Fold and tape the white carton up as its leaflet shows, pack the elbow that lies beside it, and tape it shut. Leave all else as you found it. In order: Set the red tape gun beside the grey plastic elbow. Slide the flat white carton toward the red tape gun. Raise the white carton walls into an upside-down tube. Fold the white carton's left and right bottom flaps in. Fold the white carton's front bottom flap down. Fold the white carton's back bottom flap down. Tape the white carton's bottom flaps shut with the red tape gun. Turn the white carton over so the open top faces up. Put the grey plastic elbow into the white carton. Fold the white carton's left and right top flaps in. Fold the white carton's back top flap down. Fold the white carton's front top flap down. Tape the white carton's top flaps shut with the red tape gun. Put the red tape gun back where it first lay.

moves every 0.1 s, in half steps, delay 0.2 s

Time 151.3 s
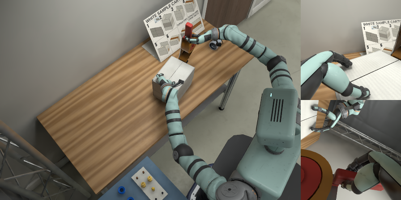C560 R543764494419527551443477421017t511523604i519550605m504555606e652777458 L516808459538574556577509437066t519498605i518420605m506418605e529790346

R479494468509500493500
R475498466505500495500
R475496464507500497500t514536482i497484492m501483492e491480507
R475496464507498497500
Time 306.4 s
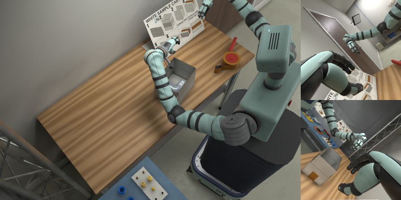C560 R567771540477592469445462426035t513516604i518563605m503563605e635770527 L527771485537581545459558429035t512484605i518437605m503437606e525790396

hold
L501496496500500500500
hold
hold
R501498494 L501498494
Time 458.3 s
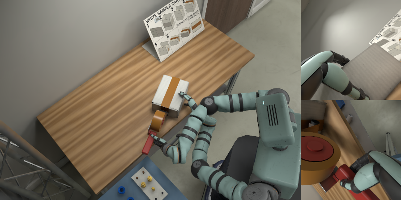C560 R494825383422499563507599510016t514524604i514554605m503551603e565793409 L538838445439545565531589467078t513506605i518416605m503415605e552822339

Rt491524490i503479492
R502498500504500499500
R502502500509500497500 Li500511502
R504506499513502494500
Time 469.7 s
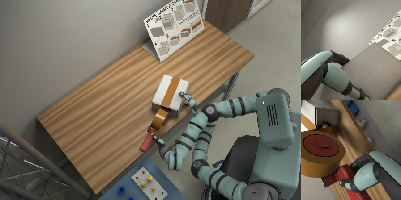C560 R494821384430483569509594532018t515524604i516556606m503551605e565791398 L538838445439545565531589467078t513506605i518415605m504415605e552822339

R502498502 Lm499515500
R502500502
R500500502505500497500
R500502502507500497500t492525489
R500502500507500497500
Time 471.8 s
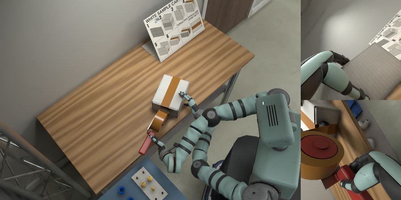C560 R493825382429481568511592537018t513523604i518556606m504551605e566793394 L538838444439545565531589467078t513506605i518415605m504415605e552822339

Ri499474489
Ri501472487
Ri501474489 Lm499514500
hold
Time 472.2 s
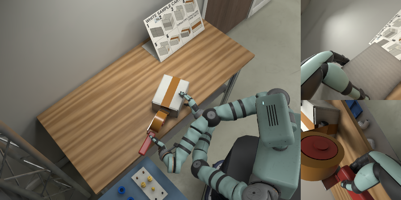C560 R493825383429481568511592537018t512523604i517556606m504552605e566794393 L538838445439545565531589467078t513506605i518415605m503416605e552822339

R503498509
R503502507500500500500t496530486i501474488
R503502507
R503502509
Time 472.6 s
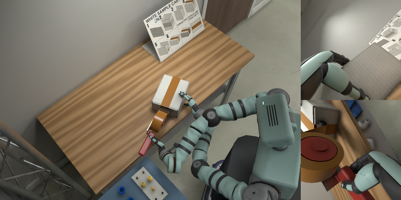C560 R493826383429481568511592537018t510523604i515555605m504552605e566794393 L538838445439545565531589467078t513506605i518415605m503415605e552822339

R503504509 Li498517502
R503506509
R503506509500502498500 Lm500514501
R503506509
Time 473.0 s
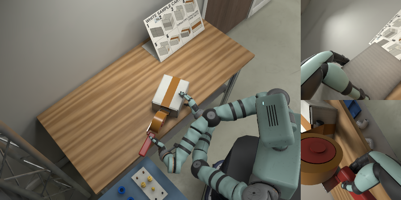C560 R493827383429481568510593536018t509523604i516555605m504552605e566794394 L538838445439545565531589467078t513506605i518415605m503415605e552822339

R503506509t499531487i500476490
R503504509
R502504510
R502506510t500531487i498478491
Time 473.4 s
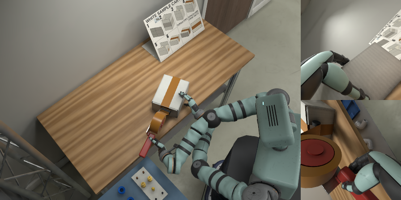C560 R493830382429482569511593535018t509522604i518554605m504551605e567795393 L538838444439545565531589467078t513506605i518415605m504415605e552822339

R503506509
R503504509 Lm499515500
Rt502532486
R503496509502500500500
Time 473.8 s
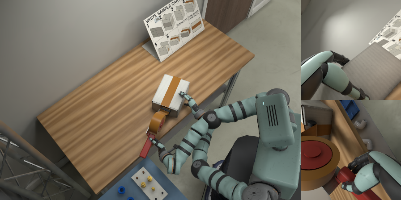C560 R493832383429482569511593535018t508522604i519554605m504551605e567796392 L539838445439545565531589467078t513506605i518415605m504415605e552822339

hold
R502496510t504532486
Rt504531487 Lm499515500
R500488510500502502500t504530488i497480492
R500482510495502503500
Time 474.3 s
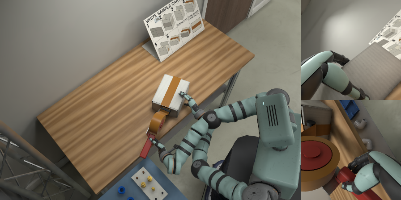C560 R493832383429482568510593535018t508522604i519553605m504551605e567797392 L539838445439545565530589467078t513506605i518415605m504415605e552822339

R501480508491500503500t504528489i499479492m500496499
R499482508491500503500t505528489i502477490m500495498 Lm499515500
R499484506493500503500t500526490
R501486504t494525490i501475490m500496498
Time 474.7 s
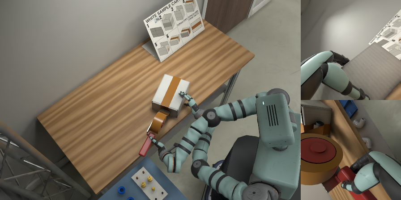C560 R493830384430484569509595531018t512524604i513556605m503552605e566795395 L539838445439545565530589467078t513506605i517415605m503415605e552822339

R501488504498500500500t492525490i496478492m500498499 Li500517502
R501488506i495480493m500497499
R501490506t497523490i495478491m500493497e497490506
R501494506504500499500t499522491i497475490e500492500
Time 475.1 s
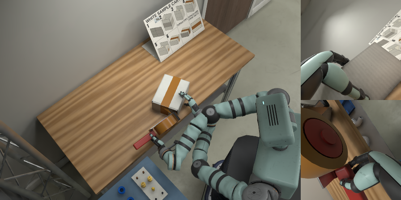C560 R492827384430486570507596526017t513525604i522556606m503553606e566794398 L539838445439545565530590467078t513506605i517415605m503415605e552822339

R503494507505500497500
R503494505505500497500
R502494502
Rt493523491m501497499
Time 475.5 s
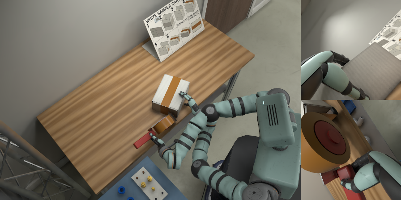C560 R492826386430485570507596527017t515526604i515558606m502552605e565792399 L539838445439545565530590467078t513506605i518416605m503415605e552822339

R502496502
Rt491523491i502474490
Rt491525489i502471487m501495498
R500496502t491527488i499473489
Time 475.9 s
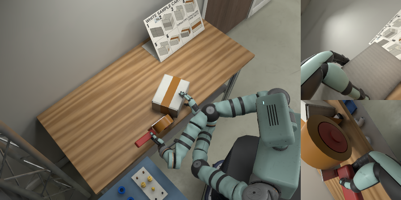C560 R493826386430485570507596528017t517525604i514558606m503551605e565792399 L539838445439545565530590467078t513506605i518416605m503415605e552822339

R498494502t494529487i493477491m500493497
R496494501t504526489i497477490m501488494
R495496503t508526490i502474488
R497496504
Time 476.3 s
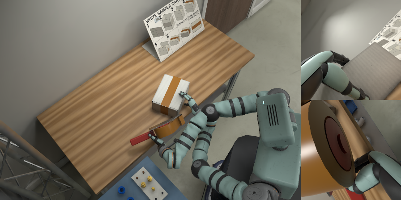C560 R492826386430484570507596529017t504526603i515555605m503556607e565792399 L539838445439545565530590467078t513506605i518416605m503415605e552822339

R498494502t507526489i496477490m500487494 Lm500514499
Li498517502
hold
R502498502t506528488i493480491 Lm499514500
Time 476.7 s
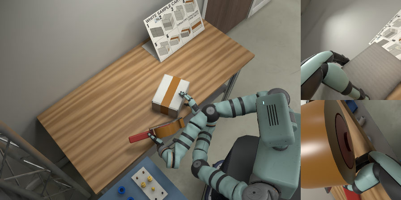C560 R491826387430484570507595529017t508525604i520554605m504555606e565792398 L539838445439545565530590467078t513506605i518416605m503415605e552822339

hold
Rt508528488i496479490
Ri503473488m500490495
R498486502496500499500t496526489i504473489m500493497
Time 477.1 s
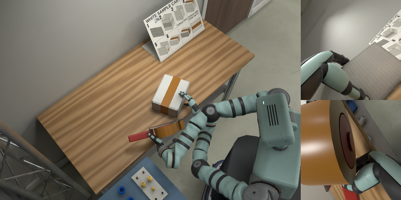C560 R491826387430484570507595529017t510525604i514555605m504554606e565792398 L539838445439545565530589467078t513506605i517415605m503415605e552822339

R491468503488500502500 Lm500514501
R490456502483500505500t491525490i502475490m500496499 Li499517502
R487452504483500505500
R487454504483500505500
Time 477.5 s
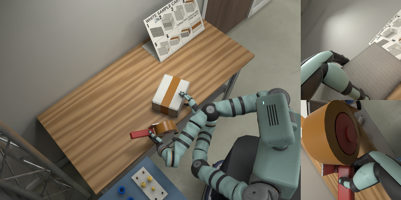C560 R490823387430487570506597524016t520525604i517556606m503550604e565790399 L539838445439545565530589467078t513506605i517415605m503415605e552822339

R489456504483500505500t491524490
R489456504481498507500
R491458505478500509500
R493462505476500508500t490524490
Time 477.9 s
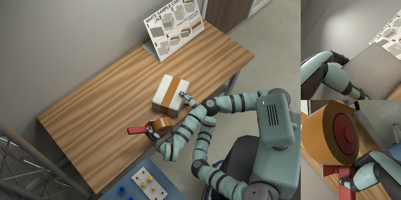C560 R487814387431493572501599510016t518525604i514556606m503551605e564784403 L539838445439545565530589467078t513506605i518415605m504415605e552822339

R493464505476500508500
R493464505476500508500
R493464505476500508500
R495464505474500508500
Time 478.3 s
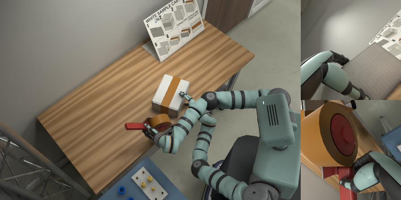C560 R485806388431501572493599492017t516525604i515556606m503551605e564779409 L539838445439545565530589467078t513506605i518415605m504415605e552822339

R497464508474500508500t491523490i502474489 Li499517503
R497466508476500508500e506482529
R499466508476500508500
R501464508474500510500
